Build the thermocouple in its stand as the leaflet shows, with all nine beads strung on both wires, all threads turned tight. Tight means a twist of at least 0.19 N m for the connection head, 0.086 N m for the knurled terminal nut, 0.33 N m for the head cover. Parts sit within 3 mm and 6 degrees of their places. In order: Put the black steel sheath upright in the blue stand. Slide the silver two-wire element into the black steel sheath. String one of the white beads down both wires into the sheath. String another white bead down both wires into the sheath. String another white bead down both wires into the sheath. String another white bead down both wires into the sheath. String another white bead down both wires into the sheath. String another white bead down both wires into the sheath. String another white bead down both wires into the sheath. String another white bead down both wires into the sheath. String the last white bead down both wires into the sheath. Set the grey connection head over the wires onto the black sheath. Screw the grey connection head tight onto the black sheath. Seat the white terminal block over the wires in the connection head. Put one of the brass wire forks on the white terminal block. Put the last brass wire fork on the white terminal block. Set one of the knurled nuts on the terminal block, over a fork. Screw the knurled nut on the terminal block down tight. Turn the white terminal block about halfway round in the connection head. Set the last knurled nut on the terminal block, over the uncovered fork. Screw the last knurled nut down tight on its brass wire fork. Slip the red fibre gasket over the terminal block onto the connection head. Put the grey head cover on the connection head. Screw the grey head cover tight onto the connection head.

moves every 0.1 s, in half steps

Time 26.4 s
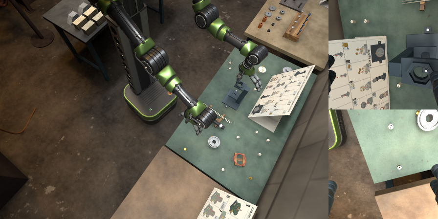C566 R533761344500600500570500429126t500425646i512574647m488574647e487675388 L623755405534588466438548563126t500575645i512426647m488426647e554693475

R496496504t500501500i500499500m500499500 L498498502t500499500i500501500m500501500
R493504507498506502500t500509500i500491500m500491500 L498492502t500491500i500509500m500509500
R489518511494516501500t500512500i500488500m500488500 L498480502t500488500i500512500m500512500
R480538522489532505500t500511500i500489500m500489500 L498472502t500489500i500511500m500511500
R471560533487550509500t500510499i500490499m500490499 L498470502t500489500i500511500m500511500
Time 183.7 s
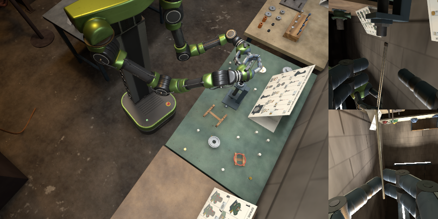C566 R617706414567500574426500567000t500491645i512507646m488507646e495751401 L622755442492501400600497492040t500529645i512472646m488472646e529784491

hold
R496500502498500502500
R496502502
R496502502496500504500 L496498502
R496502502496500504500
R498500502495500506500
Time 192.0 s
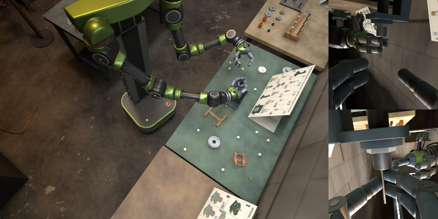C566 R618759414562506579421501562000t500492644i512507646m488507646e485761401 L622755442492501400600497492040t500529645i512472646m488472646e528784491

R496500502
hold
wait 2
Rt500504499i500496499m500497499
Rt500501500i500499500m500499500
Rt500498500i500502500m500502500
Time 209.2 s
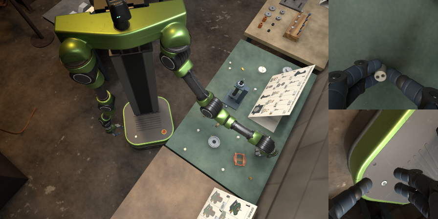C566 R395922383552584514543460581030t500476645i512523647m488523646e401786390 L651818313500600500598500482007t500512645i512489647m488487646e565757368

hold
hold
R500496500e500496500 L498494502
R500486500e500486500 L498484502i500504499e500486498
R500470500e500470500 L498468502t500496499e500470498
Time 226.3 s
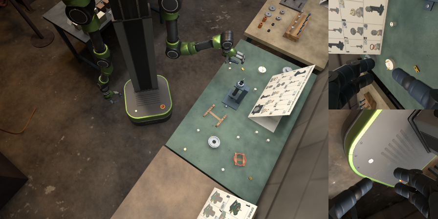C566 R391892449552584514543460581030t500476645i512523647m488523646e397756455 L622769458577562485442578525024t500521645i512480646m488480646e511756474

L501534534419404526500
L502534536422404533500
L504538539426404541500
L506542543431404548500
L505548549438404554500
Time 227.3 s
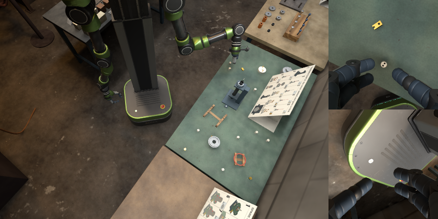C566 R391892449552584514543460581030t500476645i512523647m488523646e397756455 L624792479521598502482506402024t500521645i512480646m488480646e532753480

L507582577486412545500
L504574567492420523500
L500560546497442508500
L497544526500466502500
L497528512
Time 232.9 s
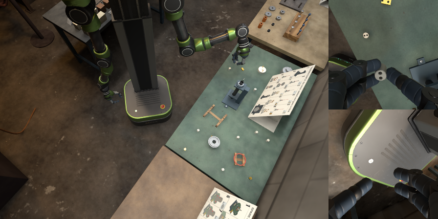C566 R391892449552584514543460581030t500476645i512523647m488523646e397756455 L622779464500600500548500412006t500512645i512488646m488488646e533753475

L486382396498472500500
L486384394498472500500
L487388390500476500500
L487396386500478502500
L486414380500484500500
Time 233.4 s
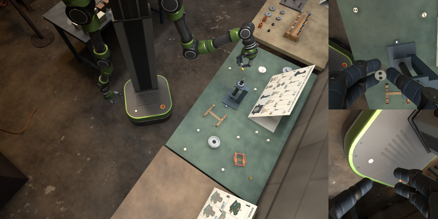C566 R391892449552584514543460581030t500476645i512523647m488523646e397756455 L620754439500600500565500424006t500512645i512488646m488488646e541750467

L486434378498490500500
L485460386
L487482404
L491498431
L492506457498502500500
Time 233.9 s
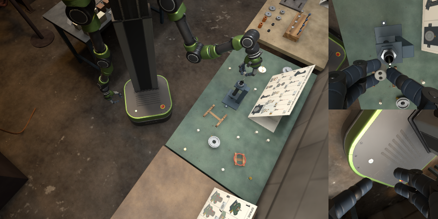C566 R391892449552584514543460581030t500476645i512523647m488523646e397756455 L617746417500600500569500427006t500512645i512488646m488488646e546746457

L494508477
L497506490
hold
hold
hold
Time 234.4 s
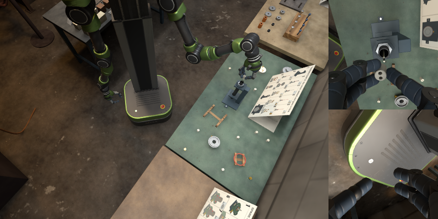C566 R391892449552584514543460581030t500476645i512523647m488523646e397756455 L617747414500600499568499427006t500512645i512488646m488488646e545746456

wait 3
L498498504
hold
L498498504
hold
hold
L504506504502504502500
L510512505503506506500
L512516503505508507500
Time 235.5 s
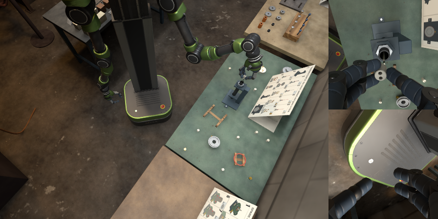C566 R391892449552584514543460581030t500476645i512523647m488523646e397756455 L618748414498600500566502425006t500512645i512488646m488488646e546746456

L510516503
L504516502
L500512502
L498512502
L498512502500500500500
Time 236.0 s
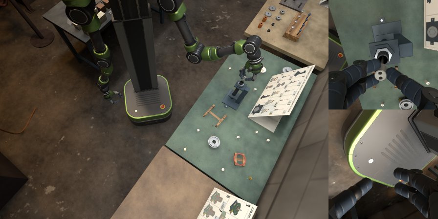C566 R391892449552584514543460581030t500476645i512523647m488523646e397756455 L619752414497600502565504424006t500512645i512488646m488488646e546746456

L498514502500496500500
L498518502500492500500
L498522502500488500500
L498524502500484498500
L498524502500486498500
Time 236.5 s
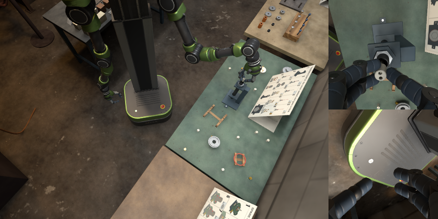C566 R391892449552584514543460581030t500476645i512523647m488523646e397756455 L619756414497600502569504428006t500512645i512488646m488488646e544747457

L498522502
L498520502
L500518502
hold
L498506502
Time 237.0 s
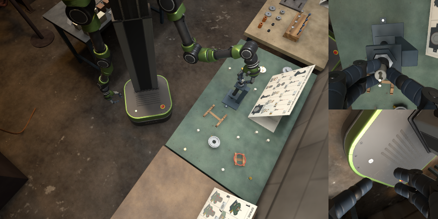C566 R391892449552584514543460581030t500476645i512523647m488523646e397756455 L619760414497600502572503431006t500512645i512488646m488488646e542748458

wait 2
L498498502
hold
Lt500498499i500502499m500503499
Lt500501500i500501500m500501500
Lt500502500i500498500m500498500
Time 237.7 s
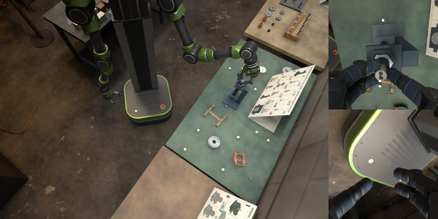C566 R391892449552584514543460581030t500476645i512523647m488523646e397756455 L619760414497600502572503431008t500513645i512488646m488488647e541748458

Lt500502500i500497500m500497500
Lt500503500i500495500m500495500
Lt500505500i500494500m500494500
Lt500505500i500496500m500496500
hold
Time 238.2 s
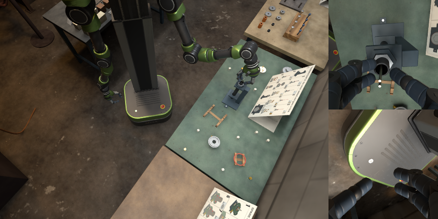C566 R391892449552584514543460581030t500476645i512523647m488523646e397756455 L619761414497600502572503431019t500518645i512482646m488482647e541748458

hold
hold
L498490502t500502500i500498500m500498500
L498474502
L499456510500504500500
L499444526500510500500
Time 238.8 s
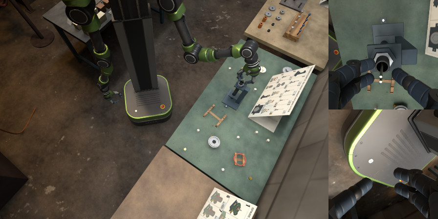C566 R391892449552584514543460581030t500476645i512523647m488523646e397756455 L619758415497600502572504431023t500521645i512480647m488480647e543748457

L501446552500530500500
L500464580500556500500
L502484605497582492500
L502500619492600481500
L500516623490608463500
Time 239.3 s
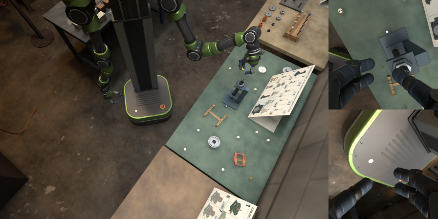C566 R391892449552584514543460581030t500476645i512523647m488523646e397756455 L620751431502600501537500407024t500521645i512480647m488480647e546747464

L497534618491604445500
L496548606499598432500
L493558588514590423500
L495558570532586423500
L495558554551582427500
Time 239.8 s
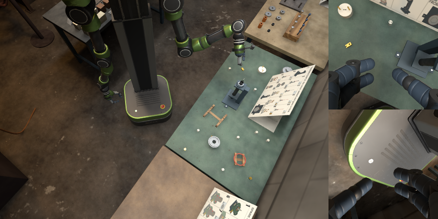C566 R391892449552584514543460581030t500476645i512523647m488523646e397756455 L621761452543589489468504405024t500521645i512480647m488480647e528754475

L496552542565584434500
L495546534576586443500
L495542528583588452500
L496538524586590460500
L498536524589592471500
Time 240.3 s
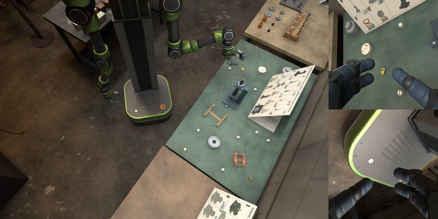C566 R391892449552584514543460581030t500476645i512523647m488523646e397756455 L621770460572569494436563456024t500521645i512480647m488480647e513756474

L498534522590594481500
L500536522591596493500
L500538522592596505500
L502540524589594519500
L503544528585592530500
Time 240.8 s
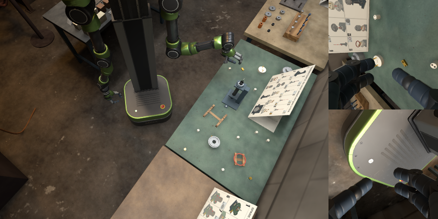C566 R391892449552584514543460581030t500476645i512523647m488523646e397756455 L621778464569571487441566547024t500521645i512480647m488480647e512756474

L505550533578590544500
L506560539571588559500
L508570545557584572500
L509580551542576584500
L507586555530568579500
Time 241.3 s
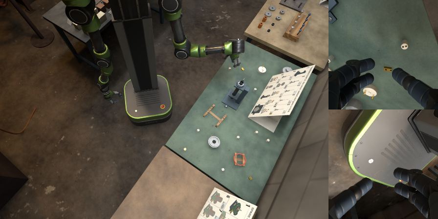C566 R391892449552584514543460581030t500476645i512523647m488523646e397756455 L622792472527596495474513596024t500521645i512480647m488480647e529754471

L505586553521568556500
L500576542511558531500
L497558528503540512500
L497538514502522502500
L497522506
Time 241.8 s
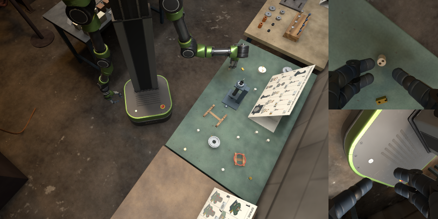C566 R391892449552584514543460581030t500476645i512523647m488523646e397756455 L622807480499600499508501600024t500521645i512480647m488480647e535752472

L500512502
hold
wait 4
L498498500
hold
L498498498
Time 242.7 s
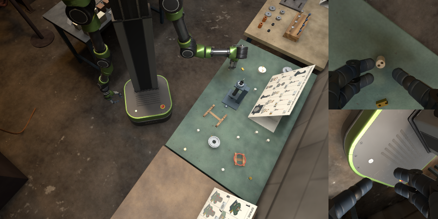C566 R391892449552584514543460581030t500476645i512523647m488523646e397756455 L622809480500600500509500600024t500521645i512480647m488480647e535752472

hold
L498498500
hold
hold
L498510500
L500522500
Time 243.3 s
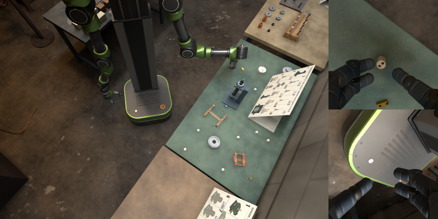C566 R391892449552584514543460581030t500476645i512523647m488523646e397756455 L622810480500600500509500600024t500521645i512480647m488480647e535752472

L500532500
L500536500
L498534500
L498530500
hold
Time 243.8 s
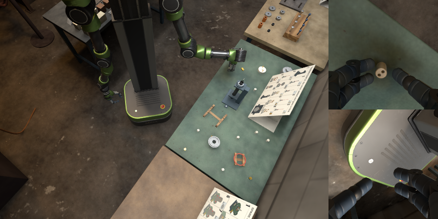C566 R391892449552584514543460581030t500476645i512523647m488523646e397756455 L622816480500600500510500600024t500521645i512480647m488480647e535752472

L498510500
hold
Lt500496500i500504500m500504500
Lt500495500i500505500m500505500
Lt500495500m500505500
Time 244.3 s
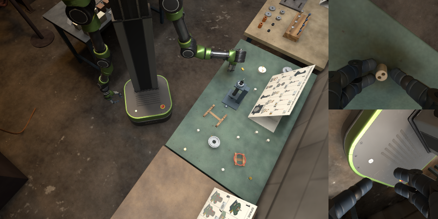C566 R391892449552584514543460581030t500476645i512523647m488523646e397756455 L622818480500600500509500600017t500518645i512483647m488483647e535752472

Lt500495500i500505500m500505500
Lt500495500i500505500m500505500
Lt500495500i500505500m500505500
Lt500495500i500505500m500505500
Lt500501500i500505500m500501500
Lt500497499i500502499m500503499
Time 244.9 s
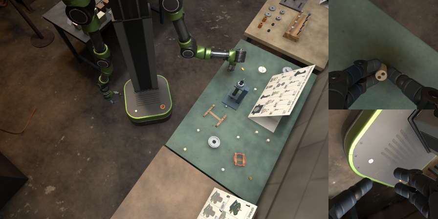C566 R391892449552584514543460581030t500476645i512523647m488523646e397756455 L622818480500600500509500600007t500513646i512489647m488488647e535752472

Lt500494497i500504498m500505498
Li500502498m500504498
hold
Lt500496499i500503499
hold
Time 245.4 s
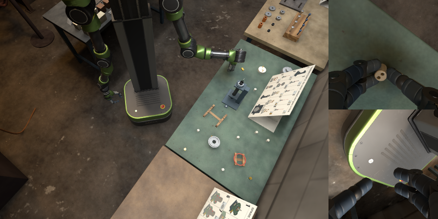C566 R391892449552584514543460581030t500476645i512523647m488523646e397756455 L622818480500600500509500600006t500512645i512489647m488488647e535752472

hold
L500480502
L498462498500502500500m500504499
L498434484500508500500t500495498i500504499
L495414465500520500500
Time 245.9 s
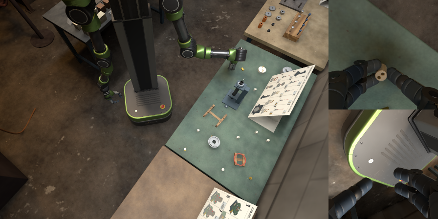C566 R391892449552584514543460581030t500476645i512523647m488523646e397756455 L622813479500600500511500599006t500512646i512489647m488488647e535752471

L496392441500536500500m500505498
L494380421500550500500t500495498i500504498
L493372409500560502500t500494498i500505498
L491370405500568502500
L491370403500574500500
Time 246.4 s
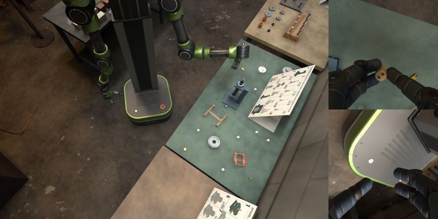C566 R391892449552584514543460581030t500476645i512523647m488523646e397756455 L622791465500600500539500592006t500512645i512489647m488489647e532753468

L491370403498576500500
L491370403498578500500
L492368401500578500500
L494370399500576500500
L492376395500574500500
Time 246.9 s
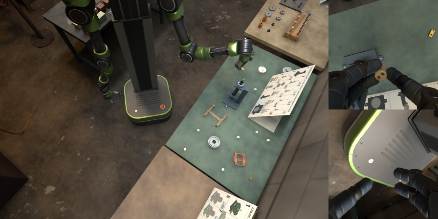C566 R391892449552584514543460581030t500476645i512523647m488523646e397756455 L620762442500600500585500553006t500512645i512489647m488489647e537750462

L491390389500572500500
L491406385498568500500
L491438389498558502500
L492468401498546502500
L493494427498530500500
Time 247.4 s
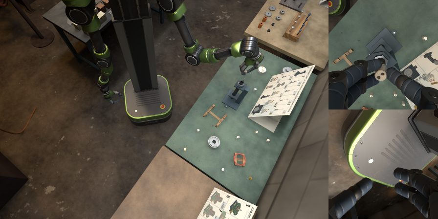C566 R391892449552584514543460581030t500476645i512523647m488523646e397756455 L619745419500600500600500510006t500512645i512489647m488489647e545745451

L495506453498518500500
L496508476498510500500
hold
L498502496
hold
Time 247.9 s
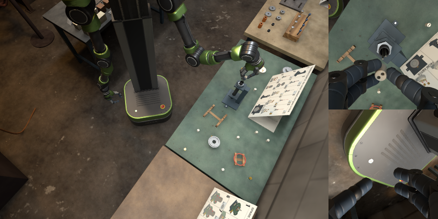C566 R391892449552584514543460581030t500476645i512523647m488523646e397756455 L618746413500600500600500501006t500512645i512489647m488489647e545744449

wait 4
L498498504
hold
L498498504
hold
hold
L501506508502500502500
L503514514502500504500
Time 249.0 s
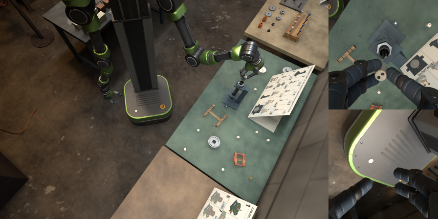C566 R391892449552584514543460581030t500476645i512523647m488523646e397756455 L618746413499600500600501501006t500512645i512489647m488489647e545745450

L504520517501502506500
L505520515
L503518510
L499516506500500502500
L498514504
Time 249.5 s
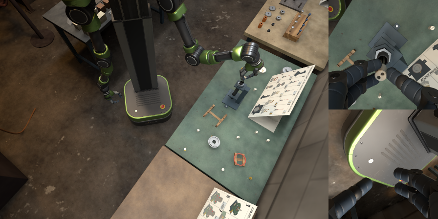C566 R391892449552584514543460581030t500476645i512523647m488523646e397756455 L619751415496600501600504500006t500512645i512489647m488489647e545745451

L498512502500498500500
L498514502500494500500
L498516502500488500500
L498522502500480500500
L500524504502474500500
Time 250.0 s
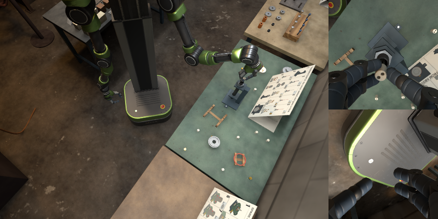C566 R391892449552584514543460581030t500476645i512523647m488523646e397756455 L619754415496600500600504506006t500512645i512489647m488489647e543746452

L498526502502476500500
L498522502500482498500
L498522502
L498518502
L498512502
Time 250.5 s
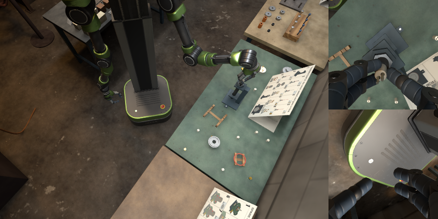C566 R391892449552584514543460581030t500476645i512523647m488523646e397756455 L619760415496600500598504518006t500512645i512489647m488489647e542747452

L498506502500500500500
hold
hold
Lt500496499i500504499m500504499
Lt500499500i500501500m500501500
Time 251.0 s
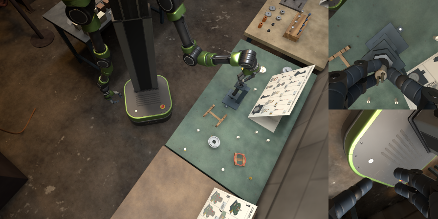C566 R391892449552584514543460581030t500476645i512523647m488523646e397756455 L619760415496600500598504518006t500512646i512489647m488489647e541747452

Lt500501500i500499500m500499500
Lt500502500i500497500m500498500
Lt500503499i500496500m500496500
Lt500504499i500495500m500495500
L498498502t500506499i500493500m500492500
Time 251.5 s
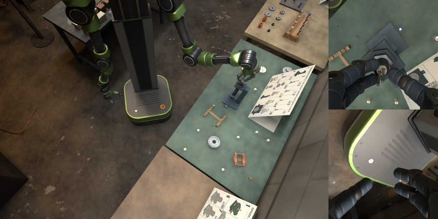C566 R391892449552584514543460581030t500476645i512523647m488523646e397756455 L619761415496600500598504518012t500515645i512486647m488486646e541747452

Lt500504500i500494500m500492500
Li500497500m500496500
Lm500499500
L498494502t500502500i500499500
L498482502
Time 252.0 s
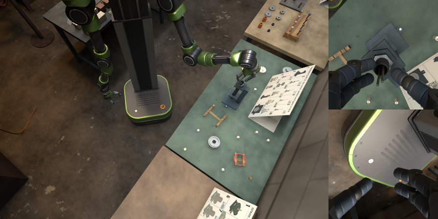C566 R391892449552584514543460581030t500476645i512523647m488523646e397756455 L619761415496600500598504518022t500520645i512481647m488480646e541747452

L498466500
L493458485500502500500
L489462467500506500500
L480492438500510500500
L472524415500514500500
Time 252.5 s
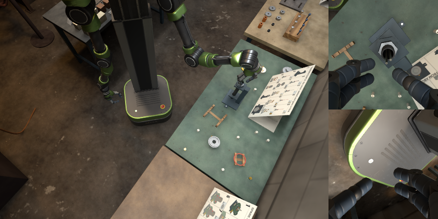C566 R391892449552584514543460581030t500476645i512523647m488523646e397756455 L617755408496600501599504515024t500521645i512480647m488480646e543745449

L456554395500516498500
L439570388498518498500
L418580392498520498500
L403582398498520498500
L392582407498518498500
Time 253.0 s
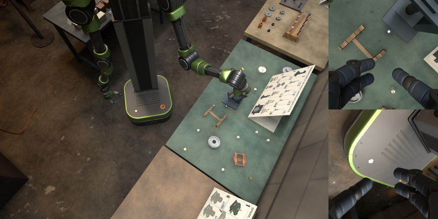C566 R391892449552584514543460581030t500476645i512523647m488523646e397756455 L605769388497600501600503503024t500521645i512480647m488480646e535747445

L386582415498518498500
L381582418498518498500
L381582420498518498500
L379582420496520500500
L379582422496520500500
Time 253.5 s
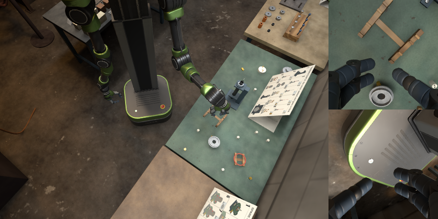C566 R391892449552584514543460581030t500476645i512523647m488523646e397756455 L578788369499600501599501488024t500521645i512480647m488480646e523750445

L381580424498520500500
L385578426498520500500
L400572436498518500500
L417564446498516500500
L443552464
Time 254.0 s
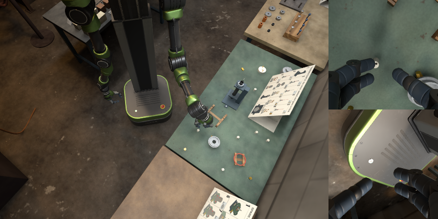C566 R391892449552584514543460581030t500476645i512523647m488523646e397756455 L557804355500600500597500475024t500521645i512480647m488480646e517750442

L468540481498506500500
L485526492
L494516497
L498506500
hold
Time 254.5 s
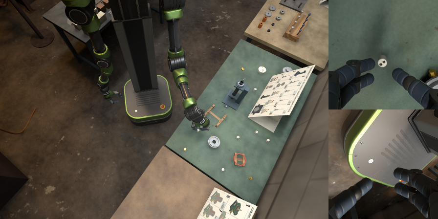C566 R391892449552584514543460581030t500476645i512523647m488523646e397756455 L554808353500600500596500474024t500521645i512480647m488480646e516750441

hold
hold
hold
L502500502
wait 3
L502510502
L502522500
L502534500
